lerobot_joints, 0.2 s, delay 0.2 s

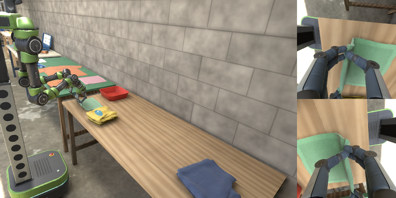R joints -29 -6 112 -21 -75 -148, 437 -66 85, -5 -3 -100, -100 7 5, 0, tips 0 -2 140, 12 2 143, -12 10 145. L joints -18 -9 115 -15 -72 -159, 438 133 84, -6 3 -100, 100 6 -6, 0, tips 0 5 141, 12 -7 144, -12 -8 144. Torso joints 688. Base. Camera -76 -1703 850, 57 72 -39, 80 -60 7
{"right_j1.pos": -29.2, "right_j2.pos": -5.5, "right_j3.pos": 111.6, "right_j4.pos": -21.3, "right_j5.pos": -75.4, "right_j6.pos": -148.0, "right_grip.pos": 0, "right_thumb_x.pos": 0.0, "right_thumb_y.pos": -1.8, "right_thumb_z.pos": 139.8, "right_index_x.pos": 11.5, "right_index_y.pos": 2.1, "right_index_z.pos": 142.5, "right_middle_x.pos": -11.5, "right_middle_y.pos": 10.1, "right_middle_z.pos": 145.4, "left_j1.pos": -18.2, "left_j2.pos": -9.5, "left_j3.pos": 115.3, "left_j4.pos": -15.0, "left_j5.pos": -72.0, "left_j6.pos": -158.6, "left_grip.pos": 0, "left_thumb_x.pos": 0.0, "left_thumb_y.pos": 5.4, "left_thumb_z.pos": 141.1, "left_index_x.pos": 11.5, "left_index_y.pos": -7.5, "left_index_z.pos": 144.1, "left_middle_x.pos": -11.5, "left_middle_y.pos": -8.3, "left_middle_z.pos": 144.4, "t1.pos": 688.3, "forward.pos": 0.0, "left.pos": 0.0, "turn_left.pos": 0.0}

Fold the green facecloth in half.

{"right_j1.pos": -24.2, "right_j2.pos": 6.1, "right_j3.pos": 103.1, "right_j4.pos": -16.9, "right_j5.pos": -82.6, "right_j6.pos": -153.9, "right_grip.pos": 0, "right_thumb_x.pos": 0.0, "right_thumb_y.pos": 13.3, "right_thumb_z.pos": 131.1, "right_index_x.pos": 11.5, "right_index_y.pos": -9.1, "right_index_z.pos": 136.1, "right_middle_x.pos": -11.5, "right_middle_y.pos": -10.0, "right_middle_z.pos": 135.3, "left_j1.pos": -15.2, "left_j2.pos": 3.2, "left_j3.pos": 106.5, "left_j4.pos": -12.6, "left_j5.pos": -81.4, "left_j6.pos": -162.3, "left_grip.pos": 0, "left_thumb_x.pos": 0.0, "left_thumb_y.pos": -12.2, "left_thumb_z.pos": 130.4, "left_index_x.pos": 11.5, "left_index_y.pos": 8.0, "left_index_z.pos": 136.0, "left_middle_x.pos": -11.5, "left_middle_y.pos": 7.9, "left_middle_z.pos": 136.5, "t1.pos": 688.3, "forward.pos": 0.0, "left.pos": 0.1, "turn_left.pos": 0.0}
